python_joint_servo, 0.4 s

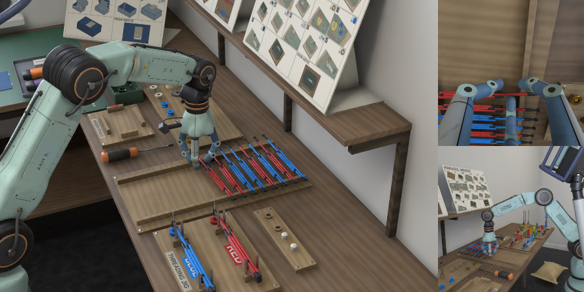R joints -23 19 83 -6 67 -38, 499 195 29, -5 -1 -100, 45 89 -3, 31, tips 0 -24 146, 20 11 146, -21 12 146. Torso joints 25. Base. Camera 73 -1149 952, 29 80 -53, 93 -36 -4
arm.servo_j([-0.404, 0.335, 1.451, -0.097, 1.177, -0.665])
arm.gripper.move(0.031)
arm.move_thumb(0.000, -0.024, 0.146)
arm.move_index(0.020, 0.011, 0.146)
arm.move_middle(-0.021, 0.012, 0.146)
torso.move(0.025)
base.move(0.000, 0.000, 0.000)

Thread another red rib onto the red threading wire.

arm.servo_j([-0.376, 0.278, 1.548, -0.105, 1.112, -0.831])
arm.move_thumb(0.000, -0.023, 0.147)
arm.move_middle(-0.022, 0.012, 0.146)
